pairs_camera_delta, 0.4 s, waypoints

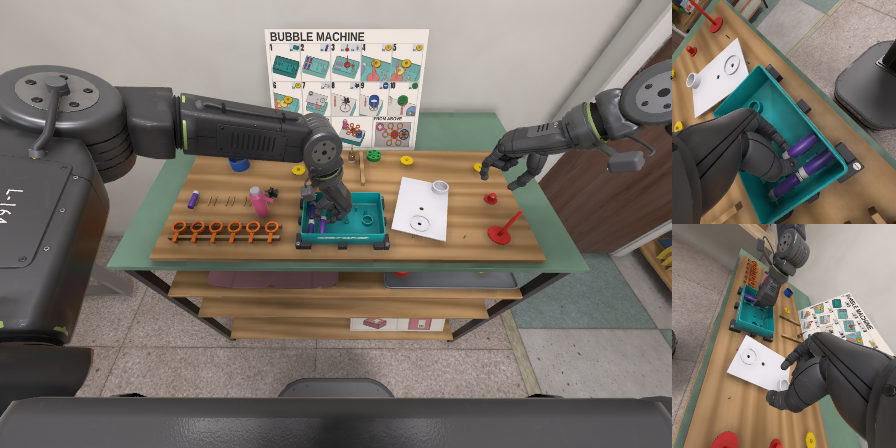R 290 -78 466, 0 58 82, -86 -42 30, 20, tips 12 17 104, 12 62 105, 6 37 62, -8 34 56, -18 33 50. L -26 -11 589, -46 51 72, -89 -27 -38, 4, tips 13 -27 104, 13 -50 105, 6 -38 54, -9 -36 48, -18 -35 43. Base. Head 0 54. Camera 523, 0 -58 -82

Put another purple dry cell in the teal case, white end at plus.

R: position x=+0 y=+0 z=+0 grip=-1 thumb thumb_x=+0 thumb_y=+0 thumb_z=+0 index index_x=+0 index_y=+0 index_z=+0 middle middle_x=+0 middle_y=+0 middle_z=+0 ring ring_x=+0 ring_y=+0 ring_z=+0 little little_x=+0 little_y=+0 little_z=+0 | L: position x=-1 y=+6 z=+8 rotation rx=-0.1 ry=-0.9 rz=-1.2 grip=-4 thumb thumb_x=+1 thumb_y=-7 thumb_z=-2 index index_x=+1 index_y=+6 index_z=-2 middle middle_x=+0 middle_y=+1 middle_z=+0 ring ring_x=+0 ring_y=+0 ring_z=+0 little little_x=+0 little_y=+0 little_z=+0 | base forward=+0 left=+0 turn_left=+0.0
